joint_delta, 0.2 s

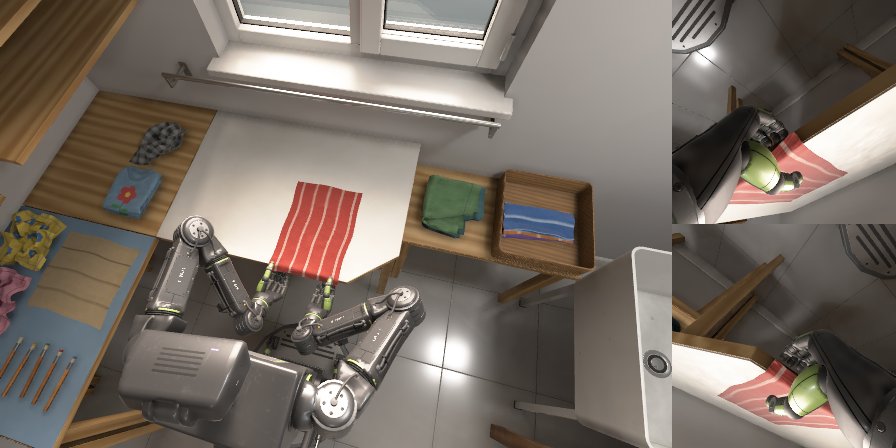R joints 69 25 -121 140 3 -109 -62, 357 -105 802, 100 1 -3, -3 0 -100, 54, tips 15 12 124, 21 81 126, 4 81 125, -13 81 121, -27 83 109. L joints 85 13 -133 139 18 -106 -41, 358 96 805, 100 0 -4, 4 0 100, 55, tips 15 -12 125, 21 -81 126, 4 -82 125, -12 -82 121, -28 -83 110. Torso joints 327. Base. Camera 144 -255 1887, 36 16 -92, 25 -97 -7

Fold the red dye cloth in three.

R502502500502496501502482t500507500i500493500m500493500r500491500l500491500 L501499502501500497500480t500489500i500510500m500510500r500509500l500508500
